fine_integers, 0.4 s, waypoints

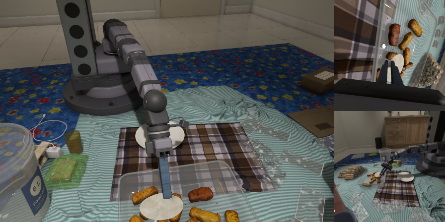R 125 -750 38, -2 -57 -82, -3 -82 57, 11. Camera 13 -1181 623, 21 81 -55, 97 -25 0
12496,-74955,3821,25298,-502,-142,1101

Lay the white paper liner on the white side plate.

12476,-75050,4121,25291,-500,-139,1100
